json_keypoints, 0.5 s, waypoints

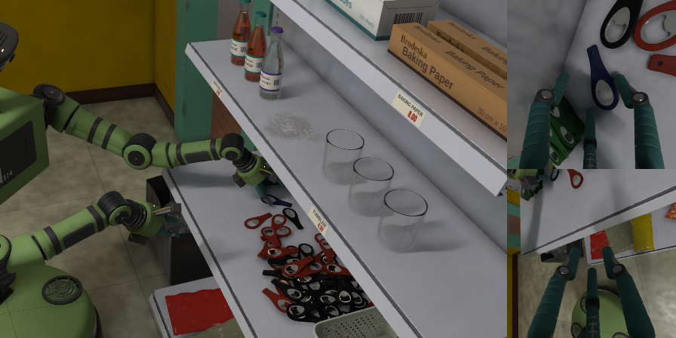R 572 39 807, 30 68 -67, 85 -51 -14, 35. L 727 418 729, 50 37 -79, 20 -93 -31, 67. Camera 1148 -1091 1896, -25 78 -57, 93 37 9
{"right": {"points": [536.1, -42.7, 887.2, 548.7, 53.2, 811.1, 595.2, 25.6, 803.6]}, "left": {"points": [667.7, 373.4, 823.5, 735.9, 377.2, 715.7, 718.6, 458.0, 742.6]}}

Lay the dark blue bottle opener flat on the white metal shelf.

{"right": {"points": [535.7, -43.0, 887.7, 548.3, 52.9, 811.5, 594.8, 25.3, 804.1]}, "left": {"points": [608.6, 328.3, 890.6, 679.5, 334.1, 784.6, 661.2, 414.4, 812.5]}}
